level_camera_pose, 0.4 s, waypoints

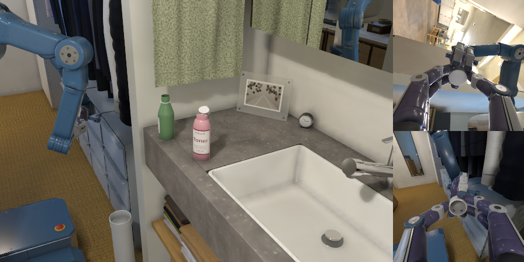R -491 681 1398, -9 17 98, 100 0 10, 26, tips 0 -24 145, 12 18 147, -12 20 146. L -490 685 1414, 10 -18 -98, 24 -95 20, 22, tips 0 21 145, 12 -17 146, -12 -21 146. Camera 1495, 0 45 89, 100 0 0
R377670599491517598600500510026t500500500i500500500m500500500 L377671604510482402524405520022t500500500i500500500m500500500

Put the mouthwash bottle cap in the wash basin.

R377670599490517598600500510008t500529486i500474488m500479491 L377671604510482402524405520024t500502500i500498500m500498500
